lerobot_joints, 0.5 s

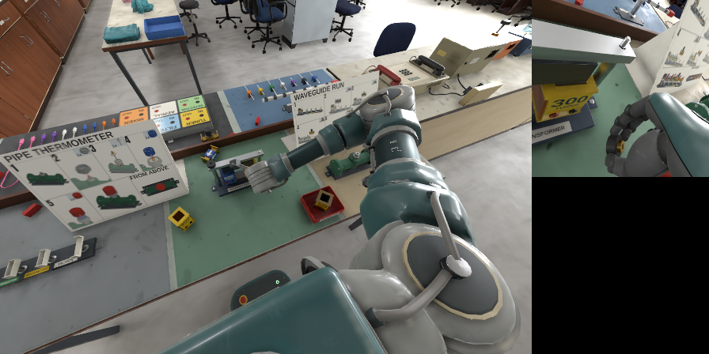R joints 81 47 -119 123 -142 92 -39, 433 -196 56, 1 1 -100, 62 -79 0, 22, tips 15 26 124, 24 62 125, 6 64 125, -10 41 58, -22 40 52. Torso joints 794. Base. Head -24 57. Camera 117 -32 651, 49 -22 -84, -41 -91 0
{"j1.pos": 81.2, "j2.pos": 47.2, "j3.pos": -118.9, "j4.pos": 122.6, "j5.pos": -142.3, "j6.pos": 92.1, "j7.pos": -39.4, "grip.pos": 23, "thumb_x.pos": 14.8, "thumb_y.pos": 25.9, "thumb_z.pos": 123.9, "index_x.pos": 23.8, "index_y.pos": 62.4, "index_z.pos": 125.1, "middle_x.pos": 6.2, "middle_y.pos": 63.9, "middle_z.pos": 125.0, "ring_x.pos": -9.9, "ring_y.pos": 40.8, "ring_z.pos": 57.5, "little_x.pos": -21.5, "little_y.pos": 40.3, "little_z.pos": 52.2, "t1.pos": 793.6, "forward.pos": 0.0, "left.pos": 0.0, "turn_left.pos": 0.0, "pan.pos": -24.1, "tilt.pos": 57.3}

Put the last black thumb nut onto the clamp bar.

{"j1.pos": 78.7, "j2.pos": 35.2, "j3.pos": -114.7, "j4.pos": 118.5, "j5.pos": -120.5, "j6.pos": 108.0, "j7.pos": -3.4, "grip.pos": 7, "thumb_x.pos": 15.8, "thumb_y.pos": 39.8, "thumb_z.pos": 121.0, "index_x.pos": 22.8, "index_y.pos": 55.4, "index_z.pos": 123.1, "middle_x.pos": 6.0, "middle_y.pos": 57.1, "middle_z.pos": 122.9, "ring_x.pos": -9.9, "ring_y.pos": 41.6, "ring_z.pos": 56.0, "little_x.pos": -21.4, "little_y.pos": 40.9, "little_z.pos": 51.7, "t1.pos": 794.1, "forward.pos": 0.1, "left.pos": 0.1, "turn_left.pos": 0.0, "pan.pos": -24.0, "tilt.pos": 57.3}
